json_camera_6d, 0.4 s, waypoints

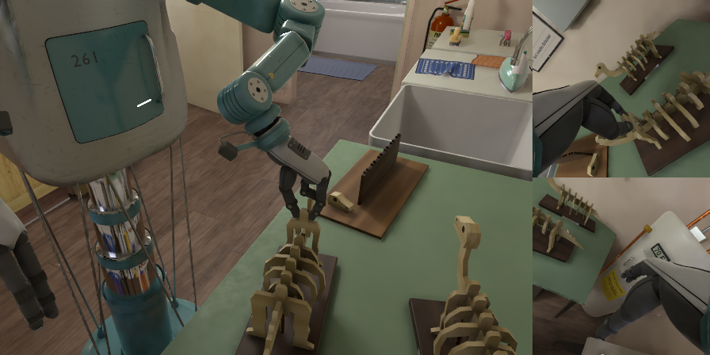R -278 121 462, 0 85 53, 76 34 -55, 96, tips 15 -12 123, 21 106 124, 4 106 125. L 68 61 715, 3 85 52, -96 -12 26, 4, tips 16 -33 124, 16 -59 125, 7 -45 62. Base. Camera 1446, 0 -85 -53
{"right": {"position": [-0.278, 0.121, 0.462], "rotation": [0.648, -0.408, 0.643, 0.762, 0.344, -0.549], "gripper": 0.096, "thumb": [0.015, -0.012, 0.123], "index": [0.021, 0.106, 0.124], "middle": [0.004, 0.106, 0.125]}, "left": {"position": [0.068, 0.061, 0.715], "rotation": [-0.281, 0.511, -0.813, -0.959, -0.121, 0.255], "gripper": 0.004, "thumb": [0.016, -0.033, 0.124], "index": [0.016, -0.059, 0.125], "middle": [0.007, -0.045, 0.062]}, "base": [0.000, 0.000, 0.000]}

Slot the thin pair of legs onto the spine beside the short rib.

{"right": {"position": [-0.278, 0.121, 0.462], "rotation": [0.648, -0.408, 0.643, 0.762, 0.344, -0.549], "gripper": 0.096, "thumb": [0.015, -0.012, 0.123], "index": [0.021, 0.106, 0.124], "middle": [0.004, 0.106, 0.125]}, "left": {"position": [0.067, 0.078, 0.727], "rotation": [-0.284, 0.510, -0.812, -0.958, -0.121, 0.259], "gripper": 0.000, "thumb": [0.017, -0.045, 0.121], "index": [0.018, -0.047, 0.121], "middle": [0.007, -0.045, 0.062]}, "base": [0.000, 0.001, 0.000]}
